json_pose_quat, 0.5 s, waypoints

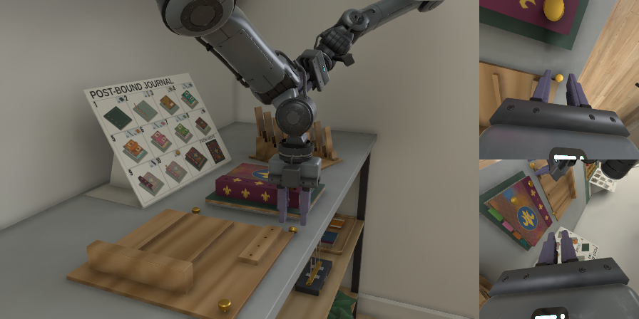R 337 -145 1061, 30 79 -54, 16 52 84, 13. L 251 102 855, -1 1 -100, -100 -10 1, 32. Base. Camera 23 872 1220, 39 -87 -29, -91 -41 -1
{"right": {"position": [0.337, -0.145, 1.061], "rotation": [0.096, 0.142, 0.866, 0.469], "gripper": 0.013}, "left": {"position": [0.251, 0.102, 0.855], "rotation": [0.000, 0.741, -0.672, -0.005], "gripper": 0.032}, "base": [0.000, 0.000, 0.000]}

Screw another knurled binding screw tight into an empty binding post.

{"left": {"position": [0.250, 0.099, 0.838], "rotation": [-0.001, 0.752, -0.659, 0.000], "gripper": 0.010}}
